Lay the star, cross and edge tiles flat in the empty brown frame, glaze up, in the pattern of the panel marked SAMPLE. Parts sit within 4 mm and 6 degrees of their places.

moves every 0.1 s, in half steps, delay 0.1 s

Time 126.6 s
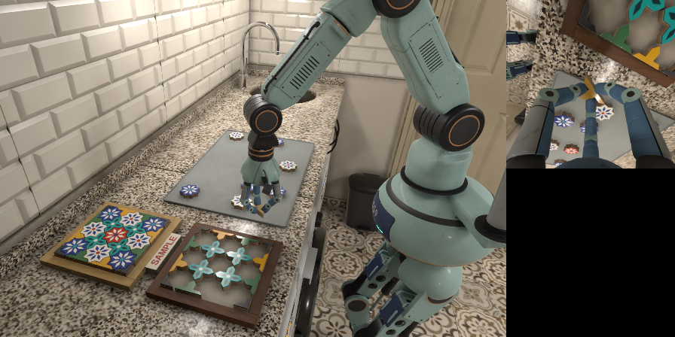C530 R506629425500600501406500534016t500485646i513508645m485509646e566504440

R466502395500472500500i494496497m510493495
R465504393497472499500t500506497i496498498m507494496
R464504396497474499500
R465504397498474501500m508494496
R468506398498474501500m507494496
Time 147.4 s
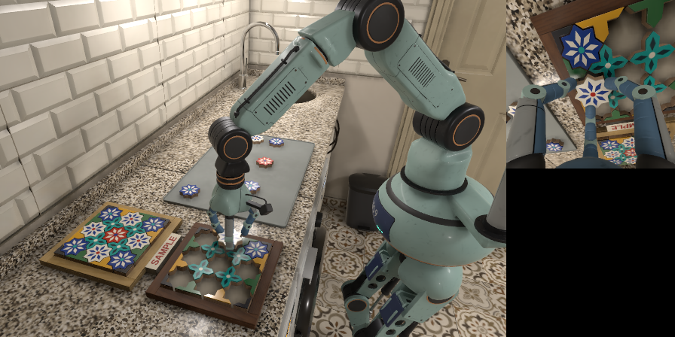C530 R491634406500600501411501454048t500468646i528516646m472516646e554518429

hold
Ri489496496m510493496
hold
hold
hold
R500504500500502500500
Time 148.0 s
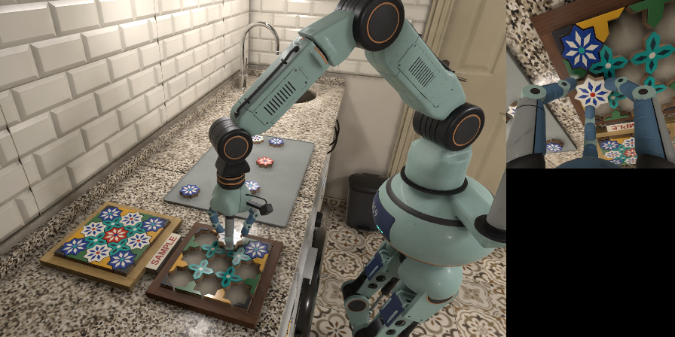C530 R491634406500600501411501454048t500468646i527516646m471515646e554518429

R502506499i491495497m511495496
R502506499500502500500
R500506500
R500506500
R500504500
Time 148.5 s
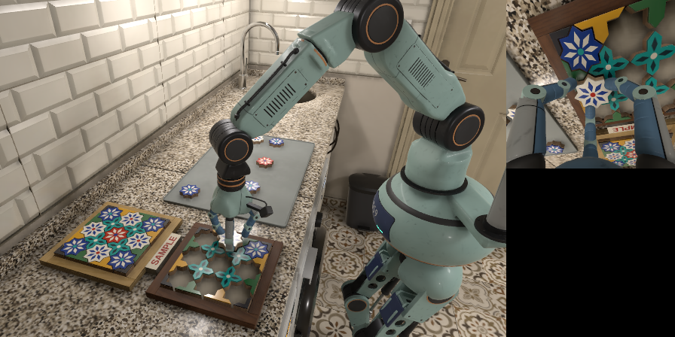C530 R491635406500600501411501455048t500468646i527516646m472516646e554518429

hold
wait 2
Rt500504499i495497499m506497499
Rt500501500i499500500m501500500
R498500501t500498500i502501500m498501500
Rt500497500
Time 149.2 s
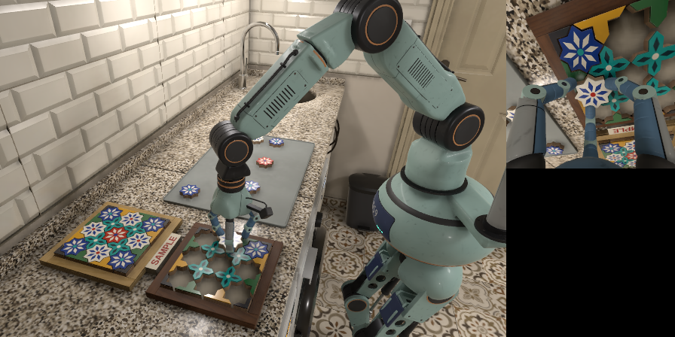C530 R491636406500600501411501455049t500468646i528516646m471516647e554519428

hold
Ri501501500
Rm499501500
Ri502501500
hold
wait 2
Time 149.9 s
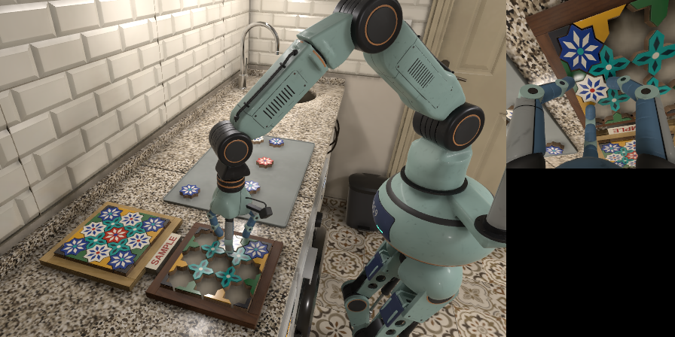C530 R491636406500600501411501455055t500465646i531518646m469517646e554519429

hold
R500494500t500496500i503501500m497502500
R501486502
R504486523500498500500
R509490551500496500500
R513490578500494500500
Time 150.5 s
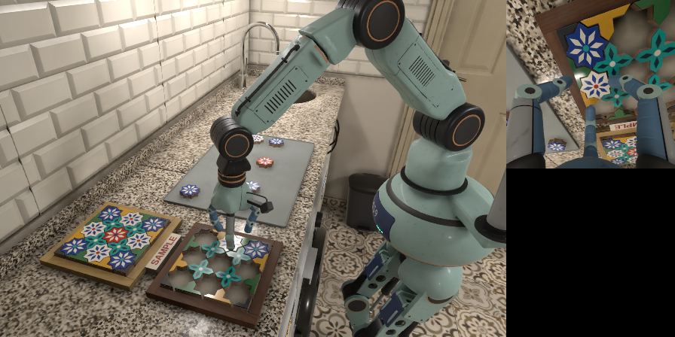C530 R491633409500600501411501454062t500461647i534519646m466519646e555517430

R516488598500494500500
R519490607500494500500
R519494607500494500500
R519498607502494499500
R517500608502494499500
